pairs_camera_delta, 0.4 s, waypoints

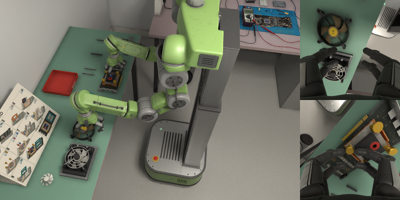R -217 -185 1665, -3 53 85, -79 51 -35, 22, tips 19 -19 131, 18 19 131, -18 18 131, -18 -18 131. L -299 144 1344, 0 58 82, 100 -5 3, 61, tips 18 38 141, 18 -38 140, -18 -39 140, -18 39 140. Base. Camera 1295, 0 -58 -82

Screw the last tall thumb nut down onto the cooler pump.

R: position x=-7 y=+11 z=-8 rotation rx=-0.2 ry=-29.4 rz=-41.5 grip=-2 thumb thumb_x=+0 thumb_y=+0 thumb_z=+0 index index_x=+0 index_y=-2 index_z=+0 middle middle_x=+0 middle_y=-1 middle_z=+0 ring ring_x=+0 ring_y=+1 ring_z=+0 | L: position x=+0 y=+0 z=+0 grip=+1 thumb thumb_x=+0 thumb_y=+0 thumb_z=+0 index index_x=+0 index_y=+0 index_z=+0 middle middle_x=+0 middle_y=+0 middle_z=+0 ring ring_x=+0 ring_y=+0 ring_z=+0 | base forward=+0 left=+0 turn_left=+0.0
